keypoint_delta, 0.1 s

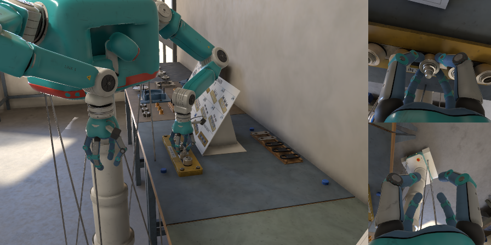R -209 396 805, -1 100 0, -98 -1 20, 44, tips 0 -29 123, 29 0 123, 0 29 123, -29 0 123. L -13 556 1238, -5 100 5, 92 6 -38, 29, tips 0 21 122, 21 0 122, 0 -21 122, -22 0 122. Base. Camera 597, 0 34 94, 100 1 0

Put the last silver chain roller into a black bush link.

R500500500t500500500i499500500m500500500r500500500 L500500500504499499496499502t500502500i502500500m500498500r498500500 B500500500
